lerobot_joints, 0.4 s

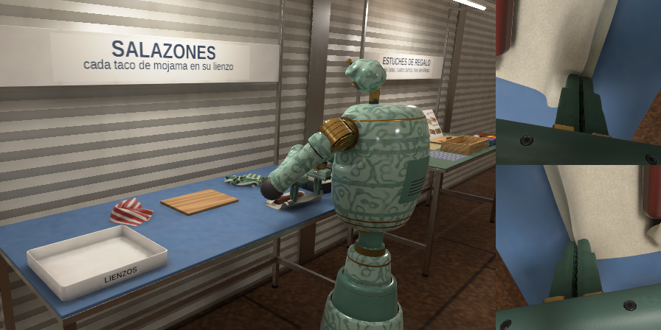R joints 33 16 -51 118 138 165 78, 343 -75 54, 5 0 -100, 100 2 5, 2. L joints 42 26 -62 120 101 -141 40, 343 98 54, 5 1 -100, -100 -2 -5, 2. Torso joints 403. Base. Camera -795 1474 643, 70 -67 -24, -69 -73 2
{"right_j1.pos": 32.6, "right_j2.pos": 15.9, "right_j3.pos": -51.5, "right_j4.pos": 117.8, "right_j5.pos": 138.4, "right_j6.pos": 165.1, "right_j7.pos": 77.5, "right_grip.pos": 2, "left_j1.pos": 42.1, "left_j2.pos": 26.4, "left_j3.pos": -61.6, "left_j4.pos": 120.3, "left_j5.pos": 100.6, "left_j6.pos": -141.2, "left_j7.pos": 39.5, "left_grip.pos": 2, "t1.pos": 402.7, "forward.pos": 0.0, "left.pos": 0.0, "turn_left.pos": 0.0}

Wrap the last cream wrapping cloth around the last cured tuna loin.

{"right_j1.pos": 42.8, "right_j2.pos": 16.4, "right_j3.pos": -52.3, "right_j4.pos": 113.7, "right_j5.pos": 147.5, "right_j6.pos": 165.0, "right_j7.pos": 80.4, "right_grip.pos": 1, "left_j1.pos": 51.9, "left_j2.pos": 26.4, "left_j3.pos": -62.6, "left_j4.pos": 116.3, "left_j5.pos": 108.0, "left_j6.pos": -140.2, "left_j7.pos": 39.2, "left_grip.pos": 0, "t1.pos": 403.3, "forward.pos": 0.0, "left.pos": 0.2, "turn_left.pos": 0.0}
